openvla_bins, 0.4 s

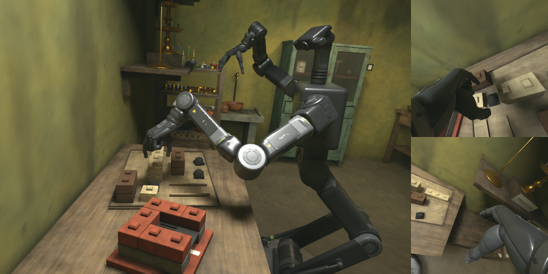R 132 -337 1340, -8 95 31, -97 -14 19, 96, tips 15 -12 123, 21 106 124, 4 106 125, -13 107 122, -28 104 102. L -180 63 980, -7 95 31, 94 -3 33, 45, tips 15 -6 124, 15 -88 126, 6 -43 74, -10 -40 67, -21 -39 60. Base. Camera 1324, 8 -95 -31

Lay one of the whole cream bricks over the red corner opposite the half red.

128 128 129 128 128 128 255 128 128 128 128 128 128 128 128 128 128 128 128 128 128 128 116 123 181 125 158 138 119 128 128 128 128 128 128 128 128 128 128 128 128 128 128 128 128 128 128
